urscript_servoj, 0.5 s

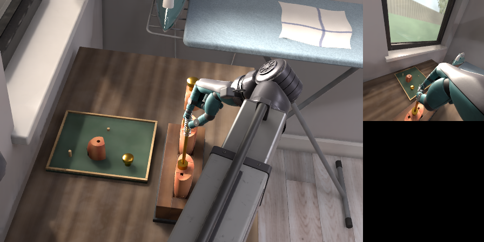R joints 13 95 105 46 -85 -40, 653 19 279, -23 39 -89, 81 58 5, 0, tips 16 37 121, 16 63 122, 7 33 70, -8 28 65, -17 31 56. Torso joints 710. Base. Camera -167 -30 1053, 72 6 -69, 17 -98 9
servoj([0.2343, 1.6656, 0.105, 0.8028, -1.4886, -0.6977])
rq_move(255)
set_thumb([0.016, 0.037, 0.121])
set_index([0.016, 0.063, 0.122])
set_middle([0.007, 0.033, 0.070])
set_ring([-0.008, 0.028, 0.065])
set_little([-0.017, 0.031, 0.056])
set_torso([0.710])
set_base([0.000, 0.000, 0.0000])

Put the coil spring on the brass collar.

servoj([0.2356, 1.5400, 0.103, 0.8137, -1.4020, -0.7897])
set_thumb([0.018, 0.049, 0.117])
set_index([0.016, 0.055, 0.120])
set_middle([0.007, 0.032, 0.070])
set_ring([-0.008, 0.028, 0.064])
set_little([-0.016, 0.031, 0.058])
